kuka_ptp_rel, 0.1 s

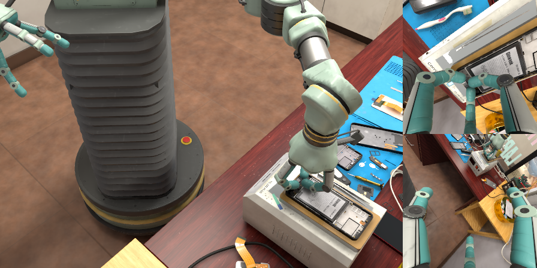R joints 62 41 -30 133 -121 100 -117, 418 -79 312, 28 73 -62, 96 -27 11, 142, tips 0 -82 147, 71 41 147, -71 41 147. L joints 92 39 -96 39 -119 108 11, 623 450 142, -1 -2 -100, 70 71 -2, 12, tips 0 6 130, 17 -8 132, -17 -7 132. Torso joints 301. Camera 1109 226 822, -68 2 -73, 3 100 0

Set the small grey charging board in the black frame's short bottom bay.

L: PTP_REL {A1 -0.02, A2 -0.39, A3 -0.07, A4 -1.01, A5 0.07, A6 0.04, A7 -0.64}
L: GRIP(0.0)
